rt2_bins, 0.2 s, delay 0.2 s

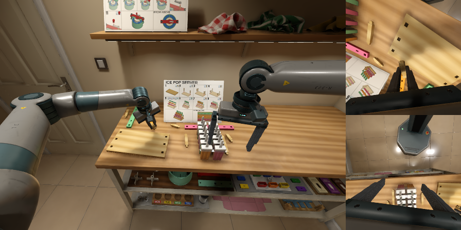R 513 -99 1106, 0 0 -100, 0 100 0, 128. L 681 284 965, 34 0 -94, -69 68 -25, 17. Base. Head 14 37. Camera 141 23 1491, 77 20 -60, 25 -97 0

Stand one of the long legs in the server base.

0 128 128 128 128 128 128 0 123 168 137 93 154 152 255 128 128 128 128 128
